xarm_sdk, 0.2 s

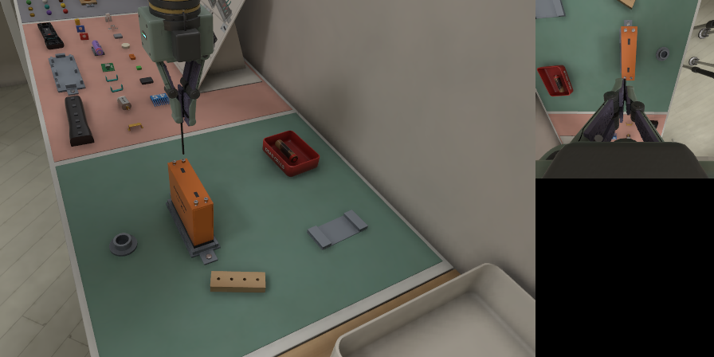R 658 49 208, 0 -1 -100, -100 0 0, 2. Base. Camera 499 -463 551, 40 63 -66, 88 -47 9
arm.set_servo_cartesian([658.3, 49.3, 208.3, -180.0, -0.6, -89.8])
arm.set_gripper_position(13)
base.move(0.0, 0.0, 0.0)

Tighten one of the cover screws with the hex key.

arm.set_servo_cartesian([657.5, 49.4, 207.3, -180.0, -0.6, -89.9])
arm.set_gripper_position(0)
base.move(-0.2, 0.0, 0.0)
